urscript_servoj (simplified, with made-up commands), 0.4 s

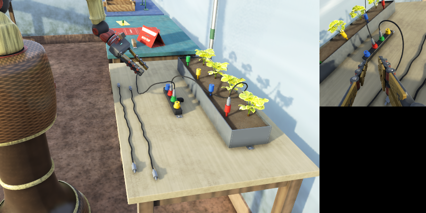R joints -9 33 37 102 -110 49 9, 602 -109 125, 45 -65 -61, -89 -38 -26, 30. Torso joints 361. Base. Camera -36 -1260 670, 47 73 -50, 84 -54 2
servoj([-0.1553, 0.5688, 0.6483, 1.7772, -1.9192, 0.8603, 0.1642])
rq_move(197)
set_torso([0.361])
set_base([0.000, 0.000, 0.0000])

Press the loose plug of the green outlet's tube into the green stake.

servoj([-0.1929, 0.6185, 0.3857, 1.7579, -1.2285, 0.5637, -0.2459])
set_base([0.000, 0.000, 0.0002])
